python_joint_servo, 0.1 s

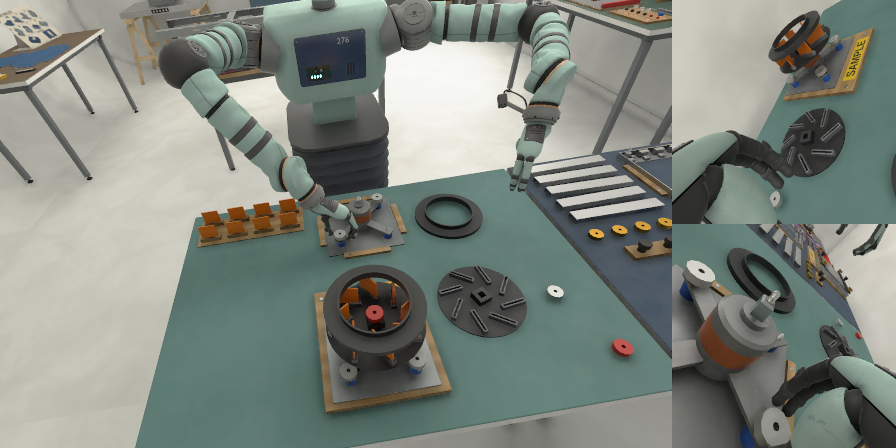R joints 105 40 -129 99 16 -2 87, 473 -57 42, 1 0 -100, 38 92 0, 36, tips 13 15 104, 20 64 106, 5 64 105. L joints 55 82 -50 100 104 -56 15, 531 332 172, 0 0 -100, -86 51 0, 48, tips 12 -9 104, 20 -69 105, 5 -69 106. Torso joints 257. Base. Camera 1098 -89 644, -74 3 -67, 13 99 -10
right.servo_j([1.833, 0.695, -2.257, 1.734, 0.271, -0.029, 1.521])
right.gripper.move(0.036)
right.move_thumb(0.013, 0.015, 0.104)
right.move_index(0.020, 0.064, 0.106)
right.move_middle(0.005, 0.064, 0.105)
left.servo_j([0.952, 1.435, -0.874, 1.748, 1.817, -0.986, 0.260])
left.gripper.move(0.048)
left.move_thumb(0.012, -0.009, 0.104)
left.move_index(0.020, -0.069, 0.105)
left.move_middle(0.005, -0.069, 0.106)
torso.move(0.257)
base.move(0.000, 0.000, 0.000)

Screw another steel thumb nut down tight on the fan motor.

right.servo_j([1.825, 0.639, -2.273, 1.528, -0.051, 0.483, 1.244])
right.gripper.move(0.037)
left.servo_j([0.954, 1.439, -0.872, 1.750, 1.820, -0.988, 0.261])
left.move_middle(0.005, -0.070, 0.106)
torso.move(0.256)
